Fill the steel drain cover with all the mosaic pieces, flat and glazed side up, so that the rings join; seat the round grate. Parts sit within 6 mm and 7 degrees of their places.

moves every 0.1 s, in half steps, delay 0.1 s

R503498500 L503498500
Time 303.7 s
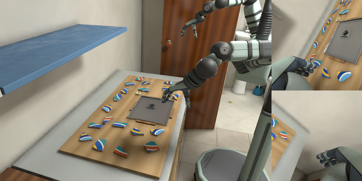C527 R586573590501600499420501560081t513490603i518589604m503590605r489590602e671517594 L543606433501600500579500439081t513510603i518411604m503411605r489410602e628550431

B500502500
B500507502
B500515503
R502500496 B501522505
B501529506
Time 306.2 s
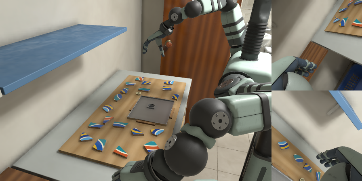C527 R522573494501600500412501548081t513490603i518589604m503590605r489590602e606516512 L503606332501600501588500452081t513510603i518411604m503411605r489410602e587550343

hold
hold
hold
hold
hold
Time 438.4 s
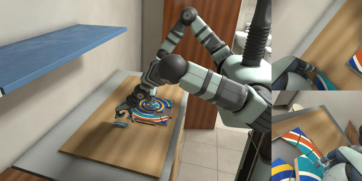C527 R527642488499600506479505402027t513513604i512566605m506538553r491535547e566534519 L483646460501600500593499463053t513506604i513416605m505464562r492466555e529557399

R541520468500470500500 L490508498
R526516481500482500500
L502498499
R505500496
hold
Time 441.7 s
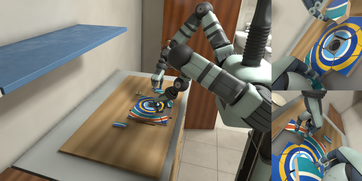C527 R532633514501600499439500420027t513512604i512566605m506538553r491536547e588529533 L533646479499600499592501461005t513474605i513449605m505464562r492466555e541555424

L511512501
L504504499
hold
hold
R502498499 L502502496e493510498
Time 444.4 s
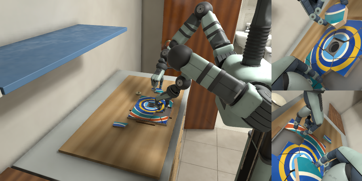C527 R532633515501600499439500420027t513512604i512566605m506538553r491536547e588529534 L534642479499600499592501461005t513474605i513449605m505464562r492466555e540555423

R502498496 L481490490t499507500i499492501
R501500489501496502500 L460492481t500510500i500489500
R503506479501492502500 L440496475t500511500i500488500
R504512465502482499500 L420500468t500512500i500488500
R504520449504472499500 L409500464t500512500i499488500e467514439
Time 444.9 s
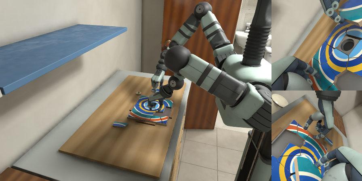C527 R533634510501600500445500416027t513512604i512566605m506538553r491536547e585529532 L520641474499600499592500461025t512486605i513434606m505464562r492466555e535554413

R504526436504464499500 L401498461t500512500i499489500
R506528427503458500500 L400500459t500512500i500489500m501500500
R508526423504456502500 L404504461t500512500i500489500
R509522424504458502500 L408512463
R507520434503462500500 L419518466
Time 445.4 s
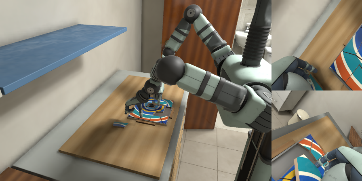C527 R534642491500600504481504402027t513512604i512566605m506538553r491536547e570532523 L493642464500600499592500461052t512504605i512417606m505464562r492466555e528558398

R505522444503468500500 L433522473i500499500
R503520461501478502500 L455520481
R505514478501488502500 L474514488
R505506490 L490508495
hold
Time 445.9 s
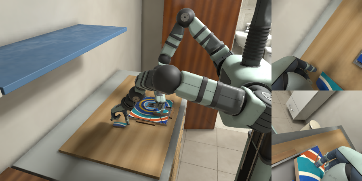C527 R534647482498600506499506400027t513512604i512566605m506538553r491536547e563535516 L481647460500600499592500461053t512505605i512416605m505464562r492466555e526563396

R502500499
hold
L502500499
R500500500 L503510497
R501504502 L503518497e496518501
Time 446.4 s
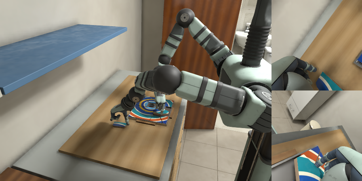C527 R534647482498600506499506400027t513512604i512566605m506538553r491536547e562535516 L481648460500600499592500461053t512505605i512416605m505464562r492466555e526564396

R503506500 L504518499t500496500i500504500e494522502
R503506497 L502512499t500493500i500507500
R505504493 Lt500490500i500510500
R505500490 Li500506500
R505498493496500498500 Lt500498500m500500499
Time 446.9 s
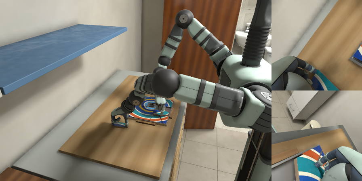C527 R534649482498600506499506400027t513512605i512565605m506538553r491536547e561536516 L481651460500600499592500461042t512498605i512424605m505464562r492466555e525566396

R503500497493500498500 Lt501493501i501508501m500500498r500500498
R501502502492500496500 Lt501487501i501513501m500500497
R501500502492500496500 Lm500500497r500500497
Lt500486500i500513500m500500497
Lt500487500i501513500m500500497r500500498
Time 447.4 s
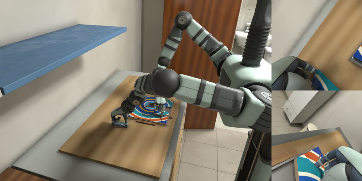C527 R535649482501600499499499400027t513512605i512565605m506538553r491536547e561539520 L481651460500600499592500461040t513497605i512425606m506463559r492466552e525566396

L503494497r500500498
L503490497m500500497r500500498
L502482499
L502474499m500500498r500500498
L502474499
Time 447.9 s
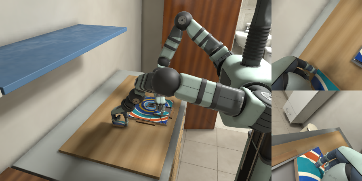C527 R535649482501600499499499400027t513512605i512565605m506538553r491536547e561539520 L481648460500600499592500461040t512497605i513425606m506463555r492466550e526564395

L503480497t501487500m500499498r500499498
L503488497
hold
hold
Lr500499499
Rt500512499i502490499
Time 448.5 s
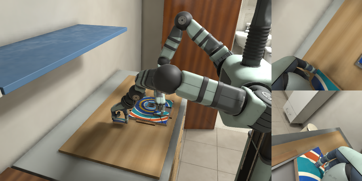C527 R535649482501600499499499400027t513512605i512565605m506538553r491536547e561539520 L481645460500600499592500461041t513497605i513425606m506462553r492465548e526562395

R502500499500498500500t500504500i501496500
Rt500499500i499500500
Ri499500500
Rt500499500i499501500
Rt500499500i500501500
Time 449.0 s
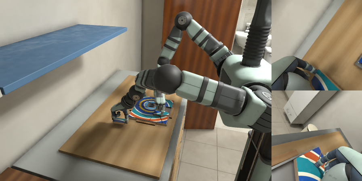C527 R535649482501600499500499400030t513510605i512567605m506538553r491536547e561539520 L481645460500600499592500461041t513497605i513425606m506462553r492464547e526562395

R502498499500502500500t500497500i500503500
Rt500495500i500504500
Rt500497500m500500502r500499502 L503496500
R503492497t500499500m500500505r500499504 L510484502500504500500
R502486499t500501500m500498506r500499504 L518472506500512500500
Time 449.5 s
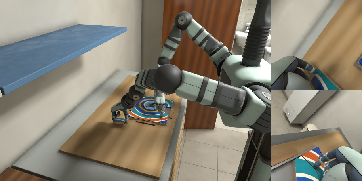C527 R535648482501600499499499400035t513506605i512571605m506537555r491535549e561539520 L482644461500600499591500459041t513497605i513425606m506462553r492464547e527561395

R498478507500504500500m500499506r500499505 L532472513501524502500
R493470519500510500500t500501500i501499500m500500505r500499505 L547480521503534500500
R484470537500520500500t500502500i501498500 L559490526503544500500
R474474556500530500500t500507500i501493500m500500501r500500501 L567494533503552500500
R464484575500538500500t500499500i500499500m500500501r500500501 L571496534504556499500e496506483
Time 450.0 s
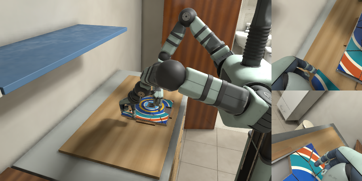C527 R531642490501600499484499401031t513509605i513568605m506537562r491534555e568535524 L495640467499600501571501430041t513497605i513425606m506462553r492464547e527557390

R459494587500544500500t499500500i500502500 L575498536503556497500e495510488
R457498594501546502500t500498500 L575500536503556497500
R457498594503548500500 L575498536504558499500
R457498594502550499500 L575498536504558499500
R457498594500550500500 L574498535503556497500
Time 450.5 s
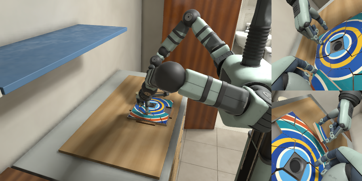C527 R518641516501600499443500418032t513509605i513570605m506537562r491534555e575539535 L516640478502600503524502403041t513497605i513425606m506462553r492464547e527558391

R455508593501548502500 L574498535500556497500
R457518589501546502500 L572498536502556499500
R464524578501540502500 L572504536503556497500
R471524561501532502500 L570512533502554496500
R480518541500522500500 L562518526500546497500e504526549
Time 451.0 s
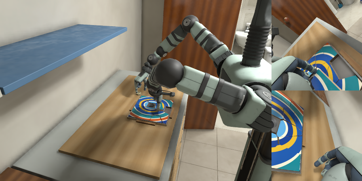C527 R507646540501600499415500447032t513509605i513570605m506537562r491534555e575548542 L535642488507600502470503405041t513497605i513425606m506462553r492464547e528560402

R488514523500514500500 L551522523502538499500
R496506508 L537520516502526499500
L522516508500516500500
L511508501
hold
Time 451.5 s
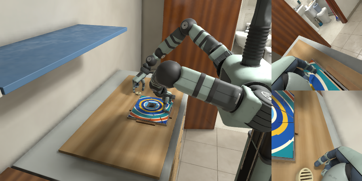C527 R505648543501600499412500453032t513509605i513570605m506537562r491534555e574550543 L544647492508600500450504414041t513497605i513425606m506462553r492464547e530565410

Lt502487500i500513500r500499500
hold
R502500499
R502510499 L502502499499500498500
R502518499t500501500i500498500 L502504499
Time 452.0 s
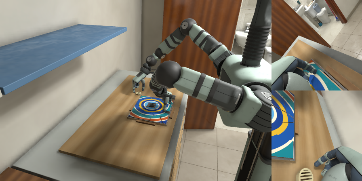C527 R505650543501600499412500453032t513509605i513570605m506537562r491534555e574551544 L544647492508600500450504414041t514497605i512425606m506462553r492463547e530565410

R502516499t500505500i500495500 L502506499
R502510499t500508500i500492500 L500506497
R503504497t500511500i500490500 Lt499487500
Rt500502500i500498500 L500500497
Rt500506499i500493499m500500499r500500499 L502500499501500504500
